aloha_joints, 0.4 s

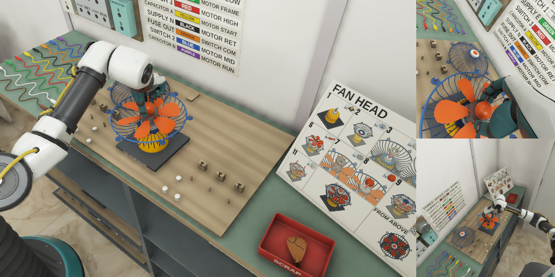R joints 16 52 94 65 -74 -20, 487 -459 164, 0 -1 -100, 92 40 0, 39, tips 15 20 124, 24 73 125, 6 74 125, -10 41 64, -21 39 58. Torso joints 450. Base. Camera -35 -890 731, 62 29 -72, 44 -90 1
[0.279, 0.907, 1.645, 1.131, -1.286, -0.343, 0.40, 0.015, 0.020, 0.124, 0.024, 0.073, 0.125, 0.006, 0.074, 0.125, -0.010, 0.041, 0.064, -0.021, 0.039, 0.058, 0.450, 0.000, 0.000, 0.000]

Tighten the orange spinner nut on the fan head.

[0.652, 0.762, 1.205, 1.269, -1.754, -1.197, 0.28, 0.015, 0.028, 0.124, 0.024, 0.066, 0.125, 0.006, 0.073, 0.125, -0.010, 0.041, 0.067, -0.021, 0.039, 0.059, 0.450, 0.000, 0.000, 0.000]
